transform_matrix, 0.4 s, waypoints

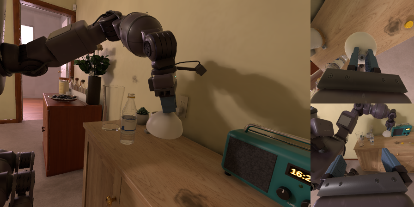R 481 -118 404, -18 98 -7, 98 18 -1, 94. L 692 574 212, 3 34 -94, 66 -71 -23, 20. Camera 1037 247 297, -77 61 -17, 60 79 12
right matrix: -0.007 0.984 -0.175 0.481 0.069 0.176 0.982 -0.118 0.998 -0.005 -0.069 0.404; gripper: 0.094
left matrix: 0.748 0.663 0.032 0.692 0.616 -0.712 0.337 0.574 0.247 -0.233 -0.941 0.212; gripper: 0.020

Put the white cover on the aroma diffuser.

right matrix: -0.007 0.985 -0.175 0.481 0.070 0.175 0.982 -0.118 0.998 -0.005 -0.070 0.404
left matrix: 0.461 0.838 -0.293 0.597 0.848 -0.318 0.425 0.608 0.263 -0.444 -0.857 0.331; gripper: 0.000
